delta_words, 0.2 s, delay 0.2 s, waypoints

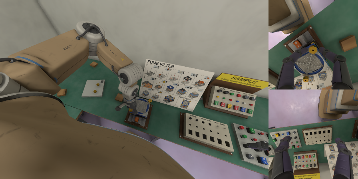R 440 334 -19, 0 100 0, -88 0 47, 126, tips 0 -74 146, 0 74 147. L -24 546 225, 0 100 0, -66 0 75, 32, tips 0 25 146, 0 -24 147. Base. Head 28 55. Camera 646, 0 82 57, 100 0 0

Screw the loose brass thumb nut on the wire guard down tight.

R right 0 tipaway 0i500500500 L near 1 ccw 57 close 8t500495500i500506500 B500500500 E497497
